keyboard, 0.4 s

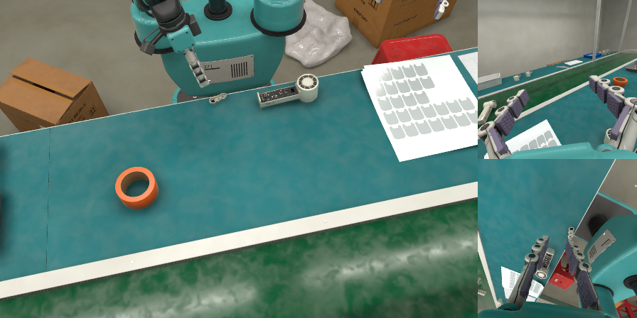R -131 805 725, 24 97 -7, -32 14 94, 36. L 342 647 756, -33 7 -94, -94 -11 32, 116. Camera 1714, -4 86 51, 100 4 0

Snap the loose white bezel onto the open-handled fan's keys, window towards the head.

R> d12 f56 w24 i2 q6 j9
